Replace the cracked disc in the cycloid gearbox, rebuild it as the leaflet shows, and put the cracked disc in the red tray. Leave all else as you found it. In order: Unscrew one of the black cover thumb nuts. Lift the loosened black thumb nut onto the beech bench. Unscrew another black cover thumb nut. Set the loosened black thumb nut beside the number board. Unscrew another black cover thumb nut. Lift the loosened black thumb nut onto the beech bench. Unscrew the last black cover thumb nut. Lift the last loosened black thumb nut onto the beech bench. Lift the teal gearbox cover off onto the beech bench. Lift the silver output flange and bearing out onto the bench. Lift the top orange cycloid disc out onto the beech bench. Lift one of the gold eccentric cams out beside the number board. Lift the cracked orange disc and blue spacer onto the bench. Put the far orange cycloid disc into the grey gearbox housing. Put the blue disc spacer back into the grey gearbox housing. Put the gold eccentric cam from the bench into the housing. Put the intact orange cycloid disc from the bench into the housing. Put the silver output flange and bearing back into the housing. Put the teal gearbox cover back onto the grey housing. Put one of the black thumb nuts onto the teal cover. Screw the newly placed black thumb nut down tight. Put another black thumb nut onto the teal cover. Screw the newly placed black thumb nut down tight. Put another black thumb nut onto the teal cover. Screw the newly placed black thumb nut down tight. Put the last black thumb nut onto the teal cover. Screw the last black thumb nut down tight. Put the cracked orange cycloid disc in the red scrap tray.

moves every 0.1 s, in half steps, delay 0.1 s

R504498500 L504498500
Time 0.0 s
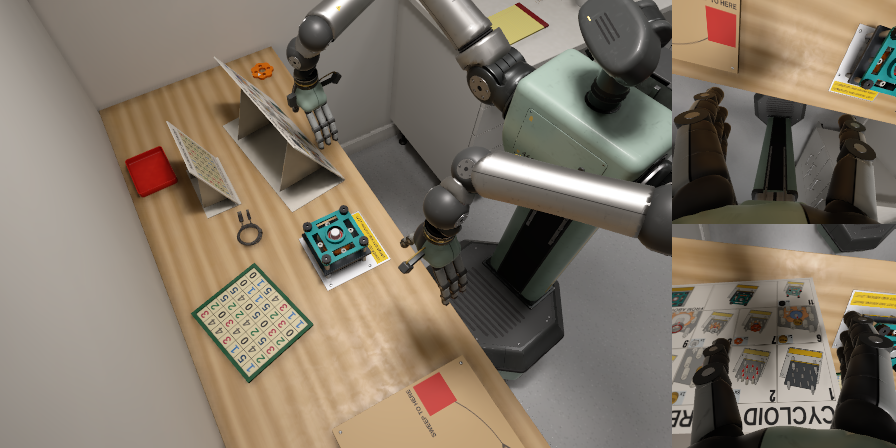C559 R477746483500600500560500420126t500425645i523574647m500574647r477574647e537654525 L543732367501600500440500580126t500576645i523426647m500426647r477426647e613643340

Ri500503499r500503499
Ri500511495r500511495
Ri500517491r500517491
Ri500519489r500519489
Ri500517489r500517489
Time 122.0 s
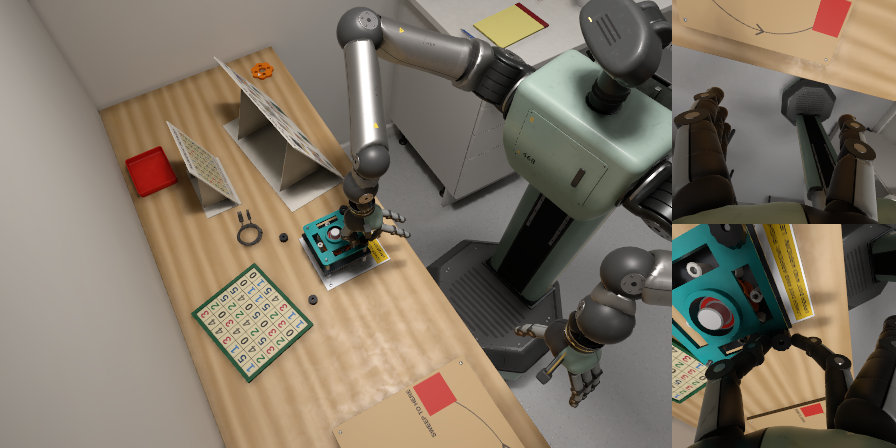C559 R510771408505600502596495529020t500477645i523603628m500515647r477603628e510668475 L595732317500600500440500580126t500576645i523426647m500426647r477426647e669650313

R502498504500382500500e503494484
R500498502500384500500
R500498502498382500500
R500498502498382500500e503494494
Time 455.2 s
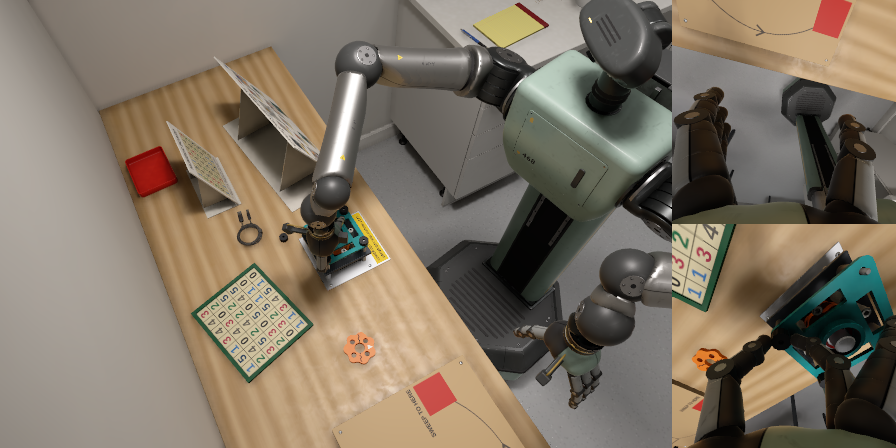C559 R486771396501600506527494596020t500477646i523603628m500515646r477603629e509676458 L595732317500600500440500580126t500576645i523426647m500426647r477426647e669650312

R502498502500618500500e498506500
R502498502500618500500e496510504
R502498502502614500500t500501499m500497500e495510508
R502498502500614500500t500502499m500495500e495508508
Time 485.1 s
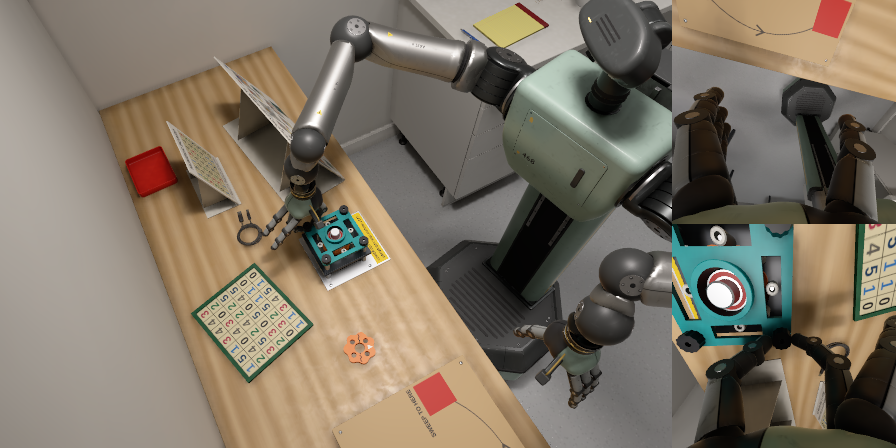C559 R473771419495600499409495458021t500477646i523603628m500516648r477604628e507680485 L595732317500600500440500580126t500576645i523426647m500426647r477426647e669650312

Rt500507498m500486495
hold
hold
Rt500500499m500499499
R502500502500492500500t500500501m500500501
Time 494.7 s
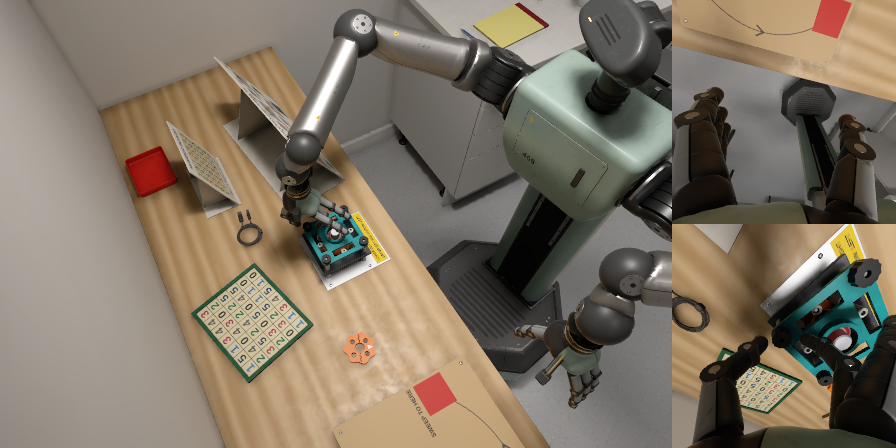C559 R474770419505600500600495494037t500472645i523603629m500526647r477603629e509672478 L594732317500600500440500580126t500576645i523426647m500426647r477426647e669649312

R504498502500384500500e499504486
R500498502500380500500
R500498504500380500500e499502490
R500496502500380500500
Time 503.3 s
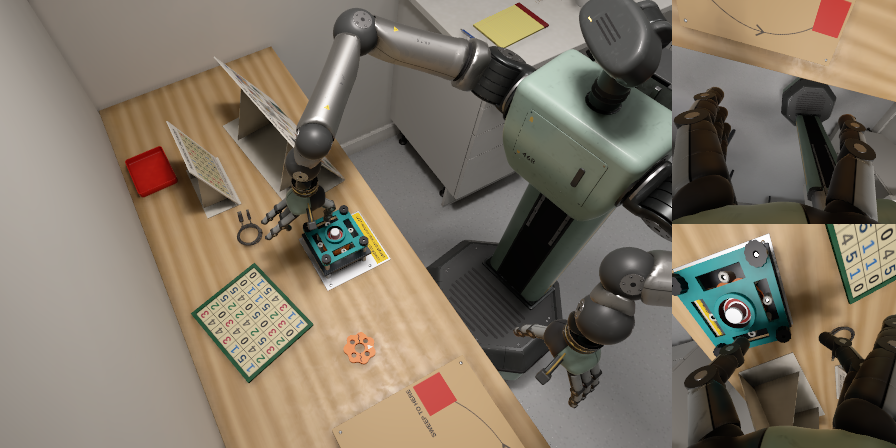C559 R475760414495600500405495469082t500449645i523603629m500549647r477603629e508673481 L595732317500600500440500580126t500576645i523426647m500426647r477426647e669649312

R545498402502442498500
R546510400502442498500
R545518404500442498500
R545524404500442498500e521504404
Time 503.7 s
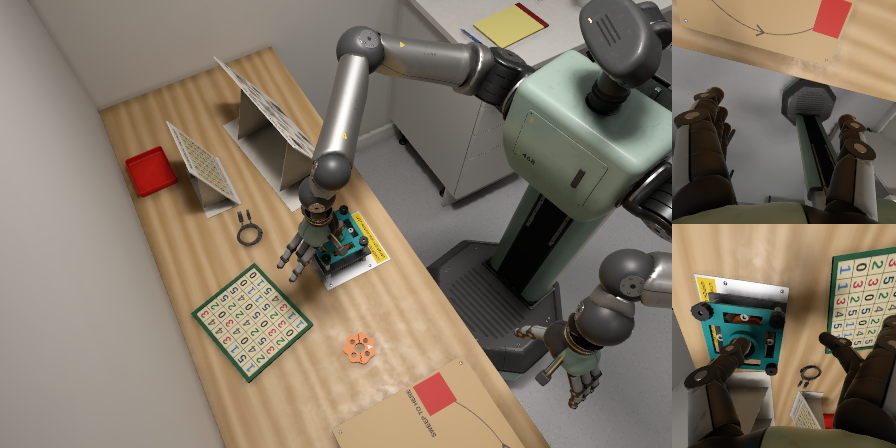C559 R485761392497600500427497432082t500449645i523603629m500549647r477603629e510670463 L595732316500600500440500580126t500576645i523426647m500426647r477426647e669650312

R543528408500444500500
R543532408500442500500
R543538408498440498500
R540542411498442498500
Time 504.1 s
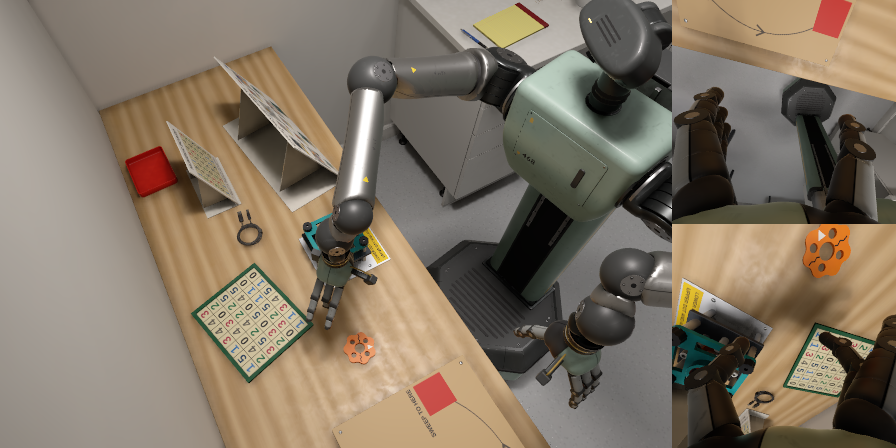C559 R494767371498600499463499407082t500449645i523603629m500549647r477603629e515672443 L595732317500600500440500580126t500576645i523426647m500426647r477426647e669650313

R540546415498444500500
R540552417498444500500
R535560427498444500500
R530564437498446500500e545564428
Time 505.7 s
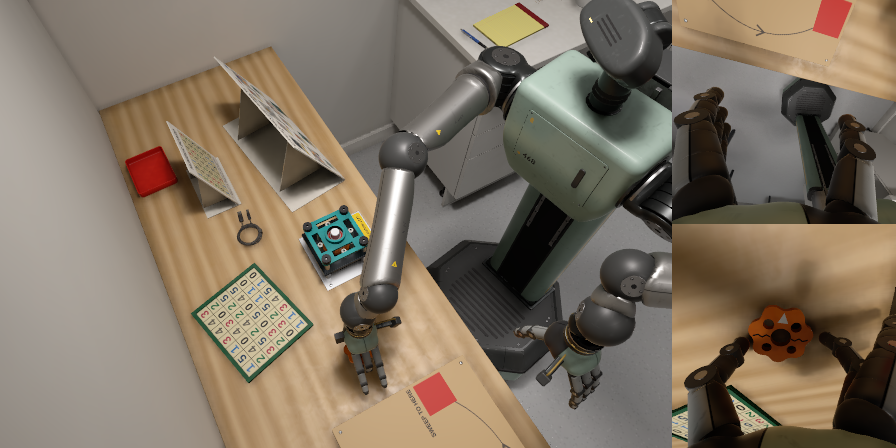C559 R505795345501600499530499405082t500449645i523603629m500549647r477603629e530695413 L595732316500600500440500580126t500576645i523426647m500426647r477426647e669649312

hold
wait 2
Rt500502500m500498500
Rt500505500m500495500
hold
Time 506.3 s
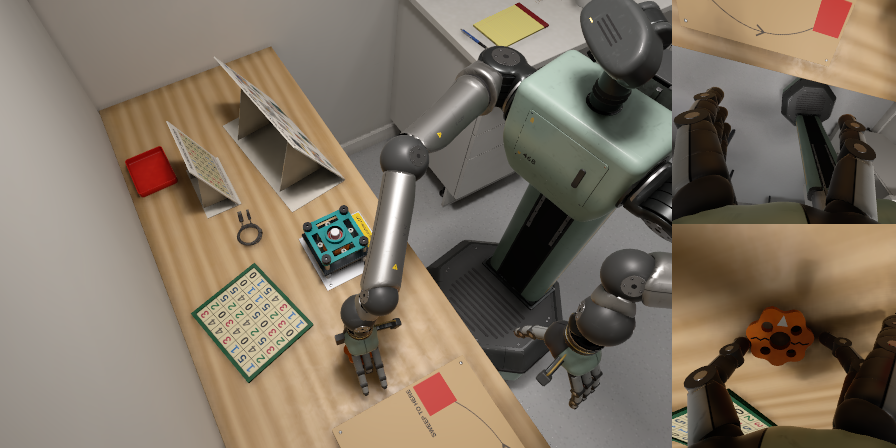C559 R505796344500600499530499405082t500449645i523603629m500549647r477603629e531696412 L595732316500600500440500580126t500576645i523426647m500426647r477426647e669649312

Rm500495500
Rm500495500
Rt500504500m500495500
Rt500504500m500495500
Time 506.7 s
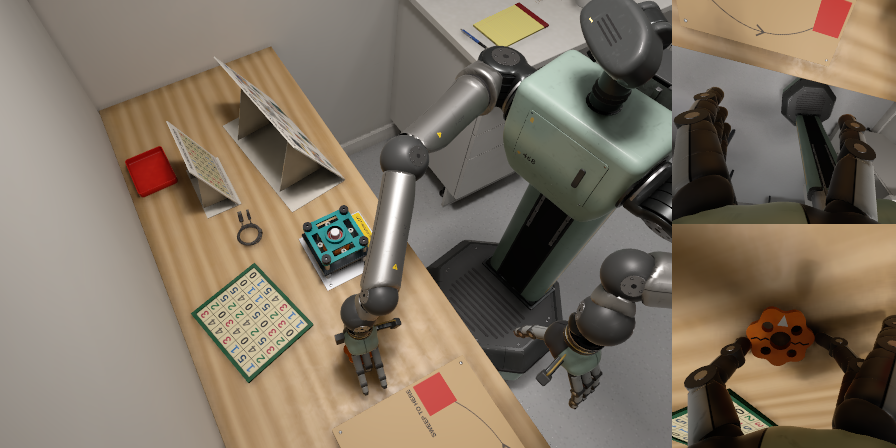C559 R505796345500600499530499405075t500451645i523603629m500543647r477603629e531696412 L595732316500600500440500580126t500576645i523426647m500426647r477426647e669649312

Rt500501500m500499500
Rt500505501i500498502m500494500r500498502
Rt500508500i500494505m500488499r500494505
Rt500510500m500486498
Rt500510500i500494505r500494505
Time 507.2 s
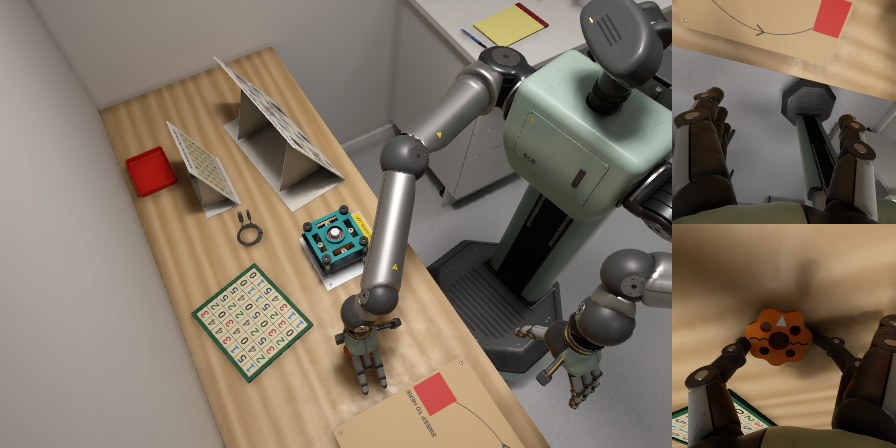C559 R505796345500600499530499405071t500451645i523599632m500540647r477600631e531696412 L595732316500600500440500580126t500576645i523426647m500426647r477426647e669649312

Rt500512500i500494505m500486498r500494505
Ri500494505r500494505
Ri500493505r500493505
Ri500502498r500502498
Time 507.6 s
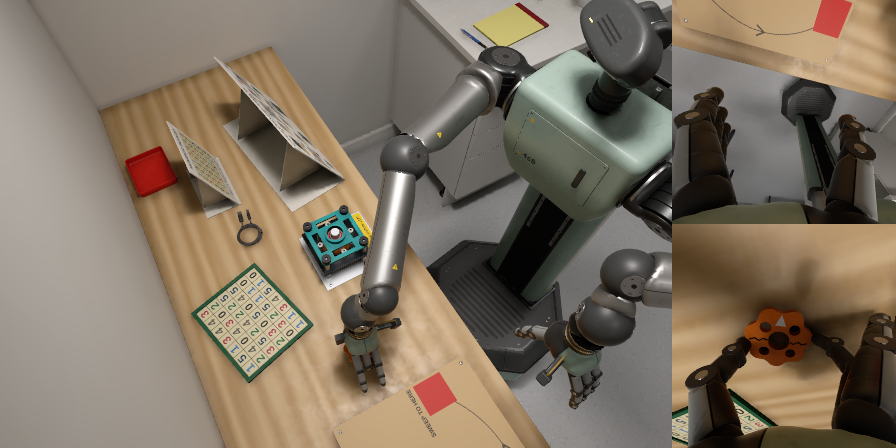C559 R505796345500600499530499405070t500452645i523593637m500540646r477593637e531696412 L595732316500600500440500580126t500576645i523426647m500426647r477426647e669649312

Rt500509500i500502498r500502498
Ri500502498r500504497
Ri500505496r500505496
Ri500505496r500505496
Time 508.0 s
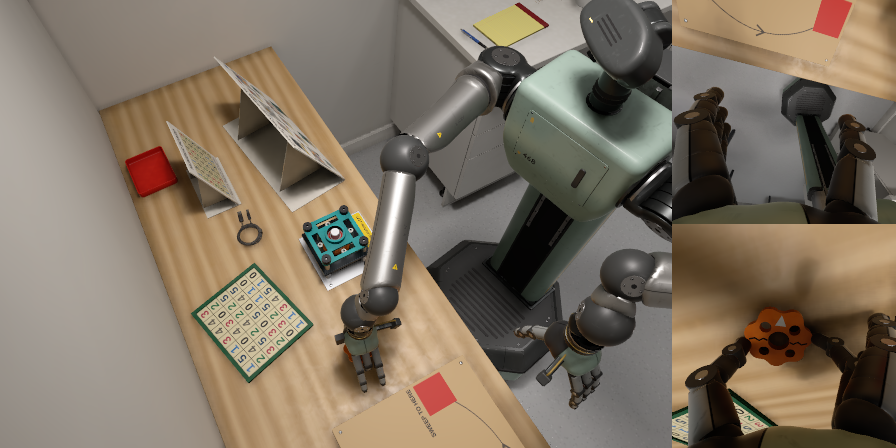C559 R505796345500600499530499405070t500452645i523593637m500539646r477595636e531696412 L595732316500600500440500580126t500576645i523426647m500426647r477426647e669649312

Ri500505496r500505496
Rt500507500i500505496r500505496
hold
hold
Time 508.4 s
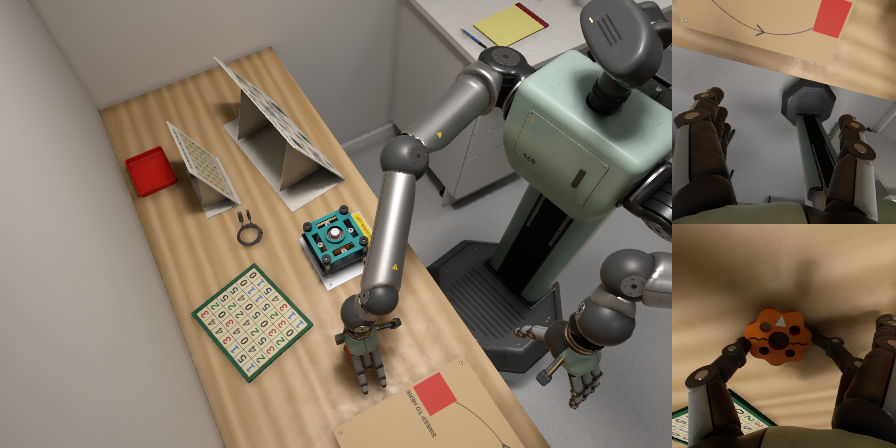C559 R505796345500600499530499405070t500451645i523599632m500539646r477601631e531696412 L595732316500600500440500580126t500576645i523426647m500426647r477426647e669649312

hold
R502488504i500503497r500502498
R499474506498498500500
R495456512498498502500
R490442523498496502500
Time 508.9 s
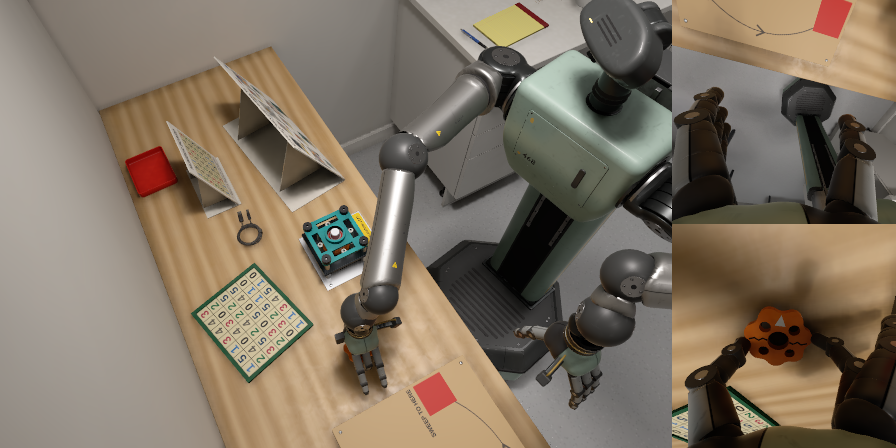C559 R505794345500600499531499405070t500451645i523602629m500539646r477603629e530694413 L595732316500600500440500580126t500576645i523426647m500426647r477426647e669649312

R478432542498494502500
R469426557498492502500
R462426567498492504500
R461430571500492504500
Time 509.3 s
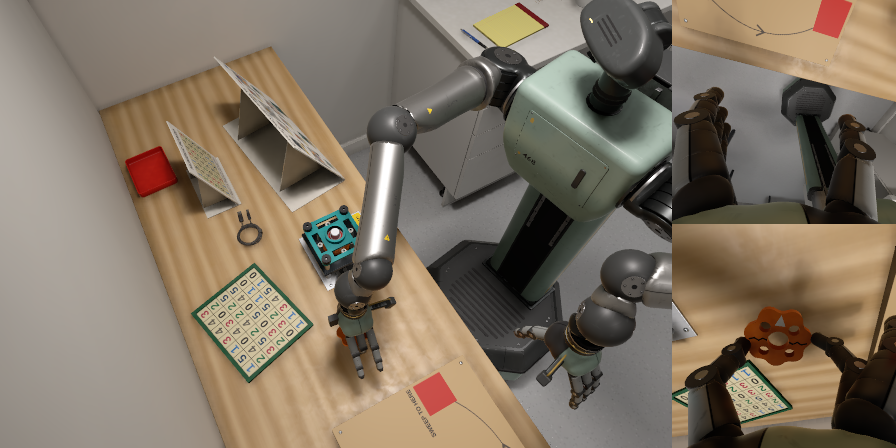C559 R501780352498600497535498406070t500451645i523603628m500539646r477604628e523683423 L595732316500600500440500580126t500576645i523426647m500426647r477426647e669649312

R459432573500492502500
R459434573500492502500
R457436576500492504500
R457438576498492504500e490458567
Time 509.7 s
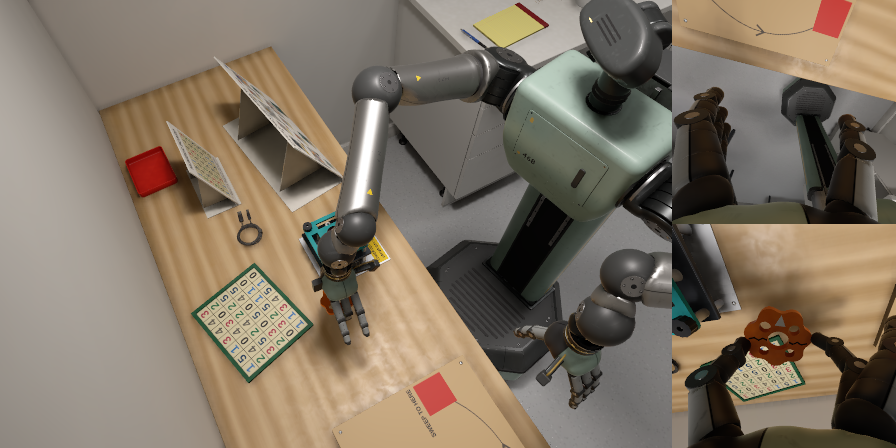C559 R492766367496600496541498409070t500451645i523603628m500539646r477604628e517672439 L595732316500600500440500580126t500576645i523426647m500426647r477426647e669650312

R455440578498492504500
R455442578500492504500
R457442576500492504500
R457444576500492502500
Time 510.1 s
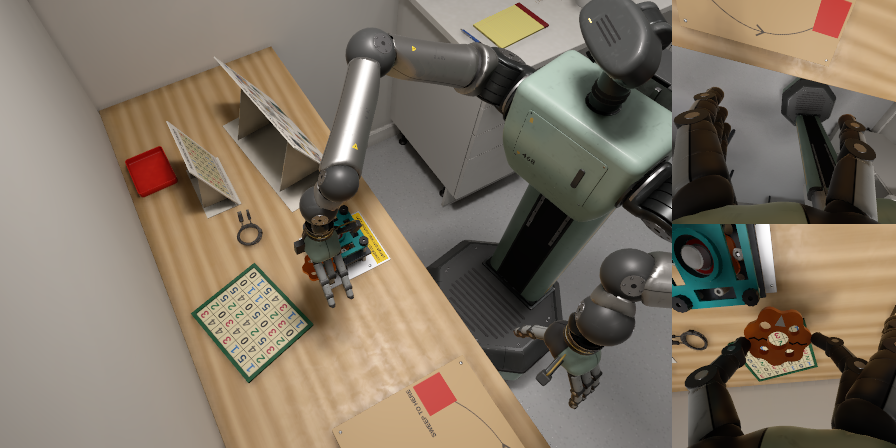C559 R482753383493600494546498411070t500451645i523603628m500539646r477604628e515663455 L595732317500600500440500580126t500576645i523426647m500426647r477426647e669650312

R455444576500492502500e507472553
R455446578500492504500e509472549
R454444580499492506500
R457448578500492504500
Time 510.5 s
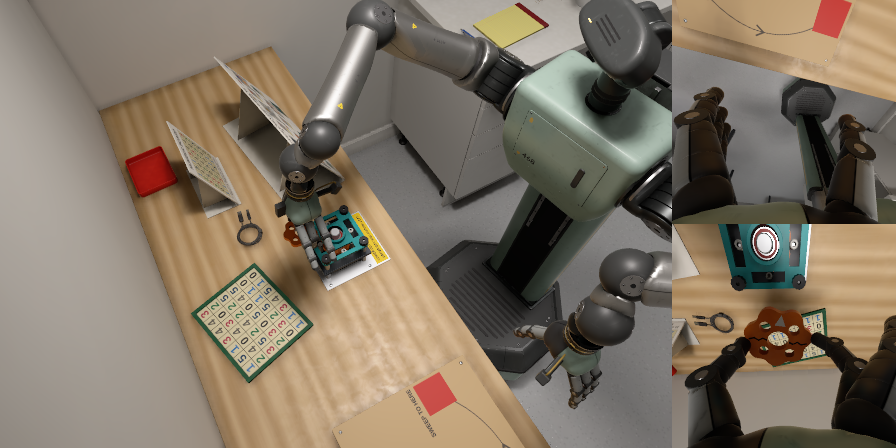C559 R472741400492599493552498414070t500451645i523603628m500539646r477604628e516657469 L595732317500600500440500580126t500576645i523426647m500426647r477426647e669650312

R459452573500492504500
R464460565502494504500
R473472548502496502500
R483486531500498502500
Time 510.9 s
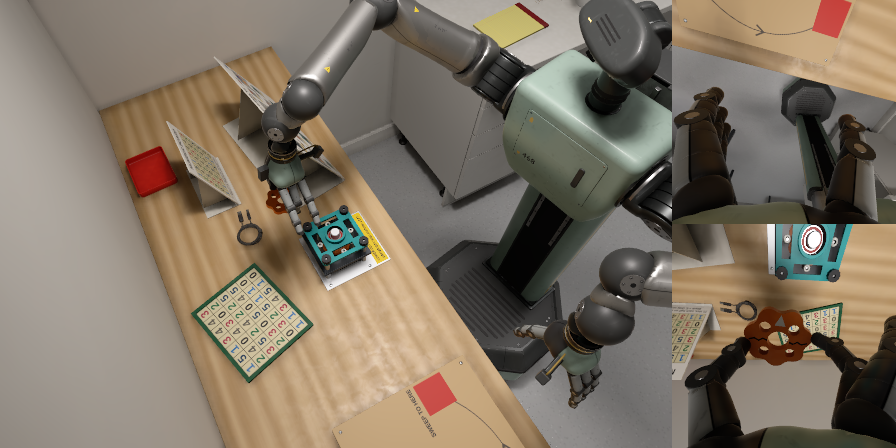C559 R463731415489599492557499418070t500451645i523603628m500539646r477604628e518654480 L595732317500600500440500580126t500576645i523426647m500426647r477426647e669650312

R493494515
hold
hold
hold
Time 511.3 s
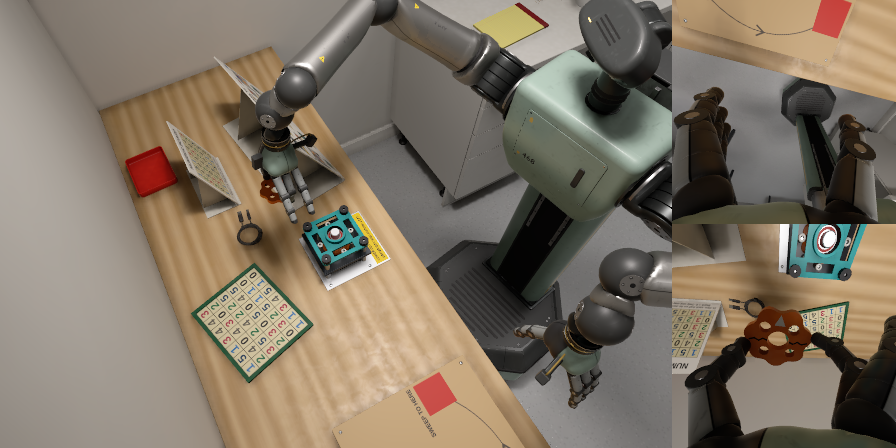C559 R460730419489599491557499418070t500451645i523603628m500539646r477604628e518654482 L595732317500600500440500580126t500576645i523426647m500426647r477426647e669650312

hold
hold
B502496500
B506488500
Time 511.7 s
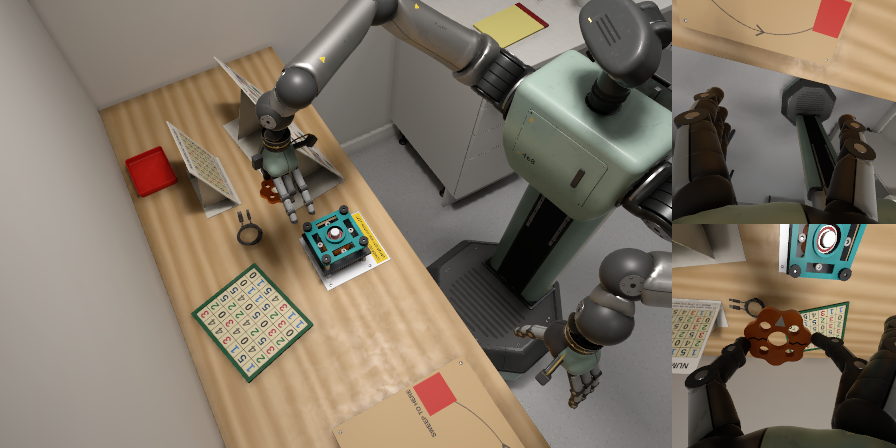C559 R460730419489599492557500418070t500451645i523603628m500539646r477604628e518654482 L595732317500600500440500580126t500576645i523426647m500426647r477426647e669650312

B511478501
B515469501
B519462500
B523455500
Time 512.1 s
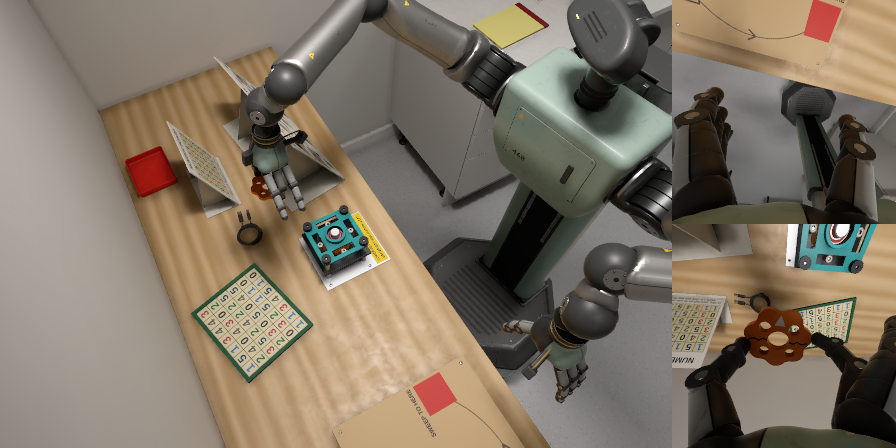C559 R453729423488599492558500418070t500451645i523603628m500539646r477604628e510654485 L587732320500600500440500580126t500576645i523426647m500426647r477426647e661650317

B526449501
B527445501
B529441501
B531438501
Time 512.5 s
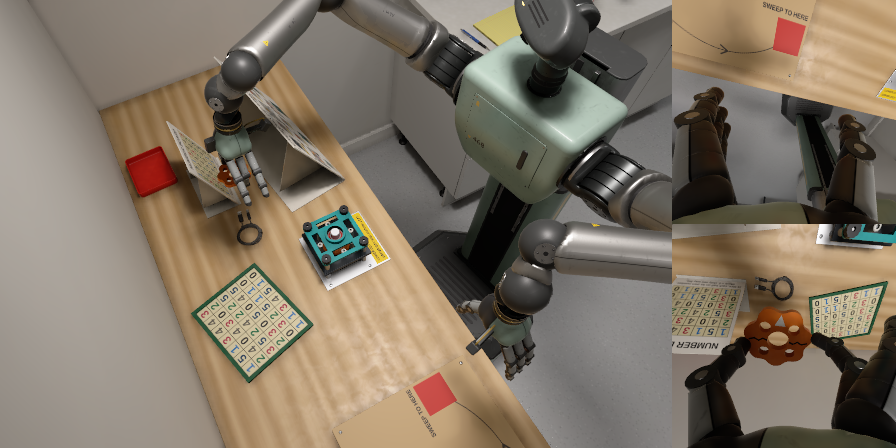C559 R431730433489599492558500418070t500451645i523603628m500539646r477604628e488654496 L566732331500600500440500580126t500576645i523426647m500426647r477426647e640650327

B531438501
B530438500
B529441500
R506494501 B528444501
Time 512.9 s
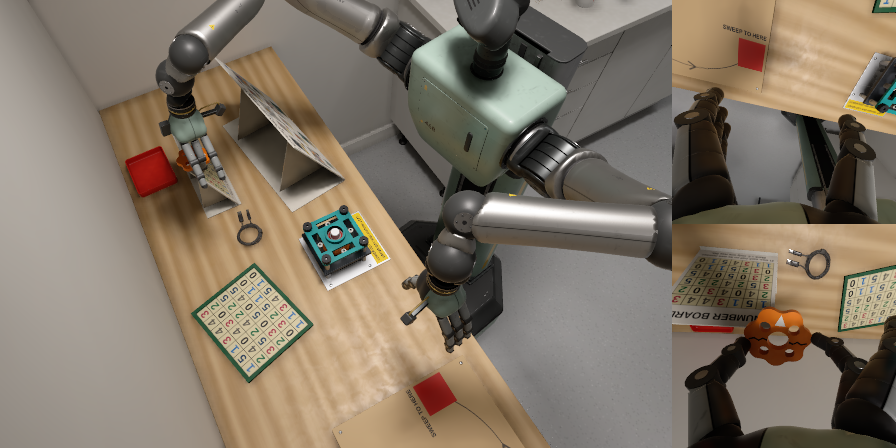C559 R404730446489599491558499418070t500451645i523603628m500539646r477604628e462654509 L539732344501600500440500580126t500576645i523426647m500426647r477426647e613650340

B526449501
B522456500
B519461500
B515469501
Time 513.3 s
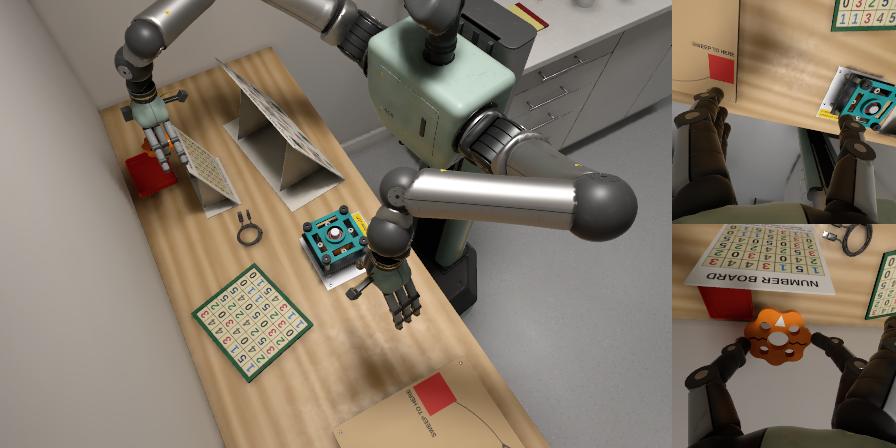C559 R381730457489599491558499419070t500451645i523603628m500539646r477604628e439654520 L516732356501600500440500580126t500576645i523426647m500426647r477426647e591650352

B511477501
B507486500
hold
hold
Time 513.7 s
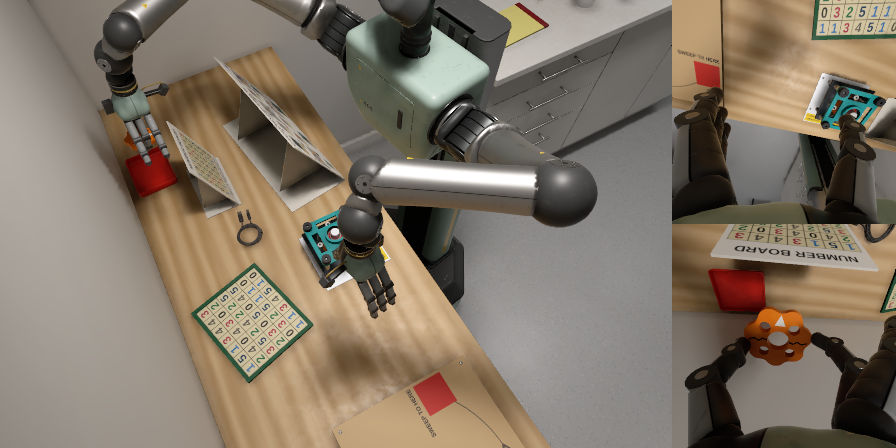C559 R371730462489599491558499419070t500451645i523603628m500539646r477604628e429654525 L506732361501600500440500580126t500576645i523426647m500426647r477426647e581650357

R504494500 B500500500
R490490515
R472490533
R454502554
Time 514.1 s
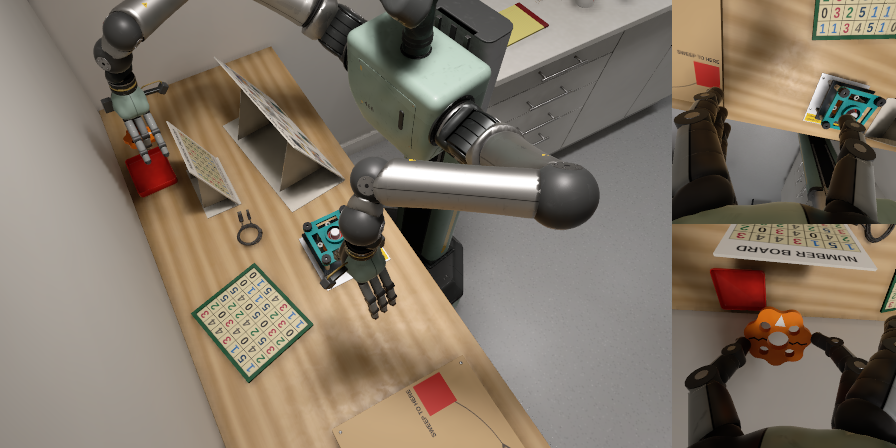C559 R370728463488599492558500419070t500451645i523603628m500539646r477604628e429654525 L507732360500600500439500580126t500576645i523426647m500426647r477426647e581650357

R445520567500498500500
R447546567
R452568557
R461586546e468564519
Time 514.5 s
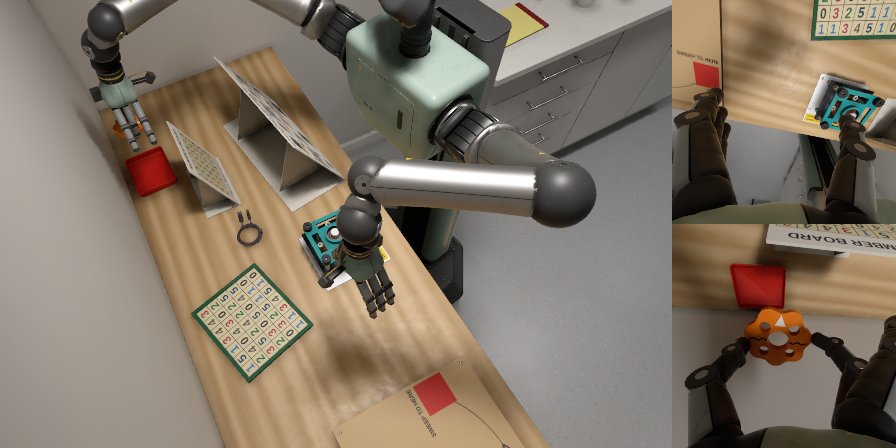C559 R359733476489599491559499419070t500451645i523603628m500539646r477604628e426658528 L506732361500600500440500580126t500576645i523426647m500426647r477426647e580650357

R470594537e468570519
R479600530500498502500e472568515
R486598521e477568512
R490602515e477574508
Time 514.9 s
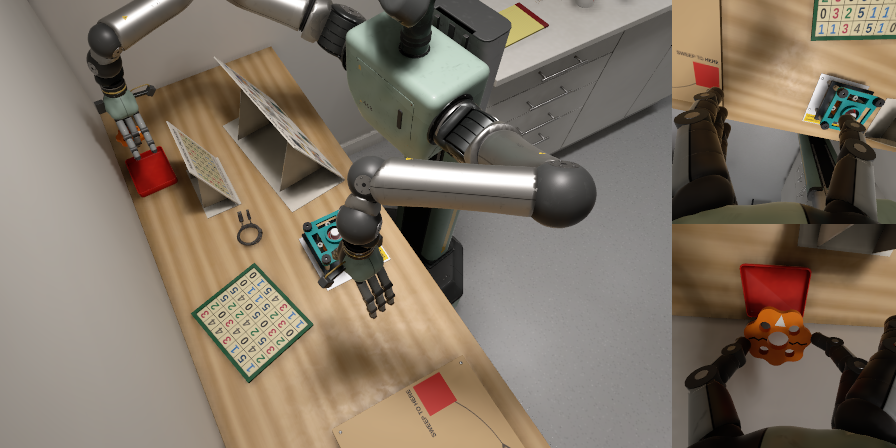C559 R352754484489599492559500420070t500451645i523603628m500539646r477604628e420671533 L506732361500600500440500580126t500576645i523426647m500426647r477426647e580650357

R493602511e480572502
R497592508e486560501
R500582504e489550493
R502560500500498502500e493536493
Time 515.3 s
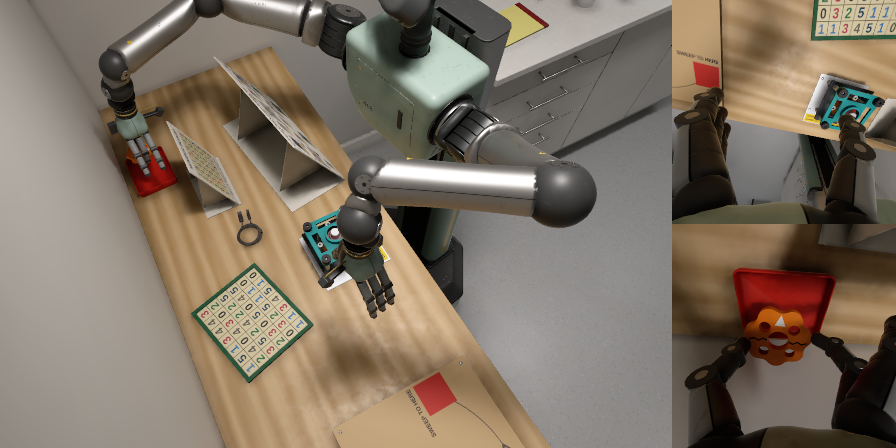C559 R350776487489599492560500420070t500451645i523603628m500539646r477604628e416686535 L506732361500600500440500580126t500576645i523426647m500426647r477426647e581650357

R504544500e493532489
R502520500
hold
hold
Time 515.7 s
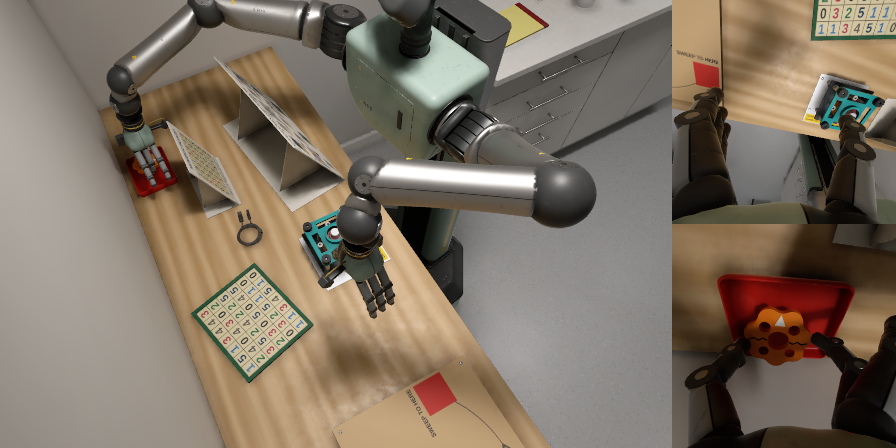C559 R349786487489599492561500420070t500451645i523603628m500539646r477604628e415692534 L506732361500600500440500580126t500576645i523426647m500426647r477426647e581650357

hold
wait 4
R508508501
R512520499
R508528501
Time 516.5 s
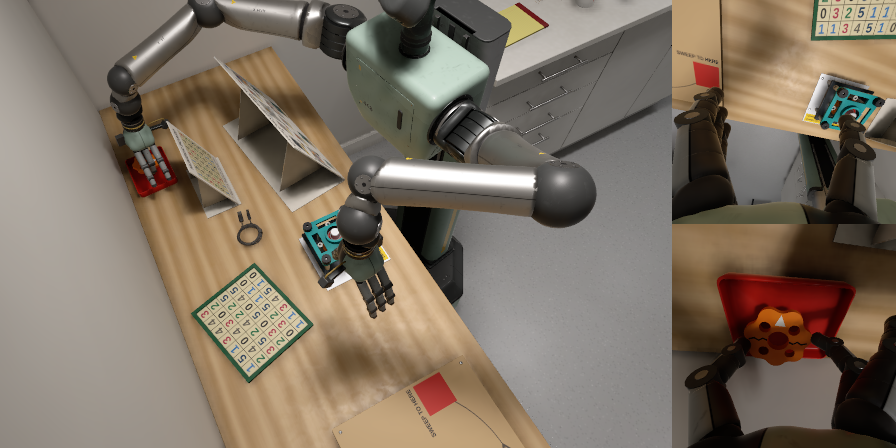C559 R350787487488599492561500421070t500451645i523603628m500539646r477604628e415692535 L506732361500600500440500580126t500576645i523426647m500426647r477426647e580650357

R504526498
R504526498
R504522500
R502512502
